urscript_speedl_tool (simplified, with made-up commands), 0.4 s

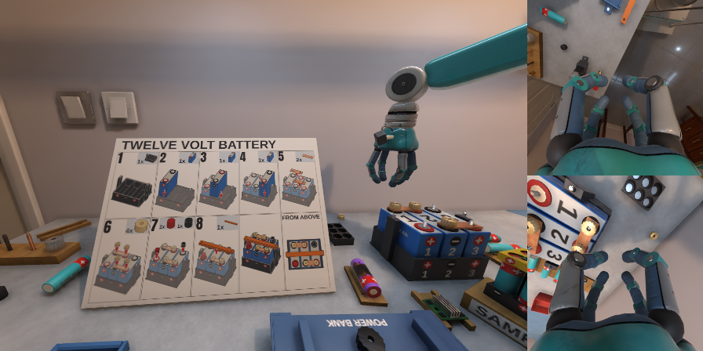R 315 119 428, 0 100 3, 17 -3 99, 32, tips 0 -22 123, 22 0 123, 0 23 123, -23 0 123. L -375 -3 58, 0 100 0, 95 0 -31, 31, tips 0 23 123, 23 0 123, 0 -22 123, -23 0 123. Base. Head -20 14. Camera 281, 0 25 97, 100 0 0

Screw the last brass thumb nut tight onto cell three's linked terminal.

right: speedl(in_tool([0.109, 0.122, 0.128, -0.08, -0.02, -1.58]), a=5)
right: rq_move(190)
right: set_thumb([0.000, 0.000, 0.000])
right: set_index([0.000, 0.000, 0.000])
right: set_middle([0.000, 0.000, 0.000])
right: set_ring([0.000, 0.000, 0.000])
left: speedl(in_tool([0.000, 0.000, 0.000, 0.00, 0.00, 0.00]), a=5)
left: rq_move(191)
left: set_thumb([0.000, 0.000, 0.000])
left: set_index([0.000, 0.000, 0.000])
left: set_middle([0.000, 0.000, 0.000])
left: set_ring([0.000, 0.000, 0.000])
set_base([0.000, 0.000, 0.000])
set_head([0.00, 0.00])
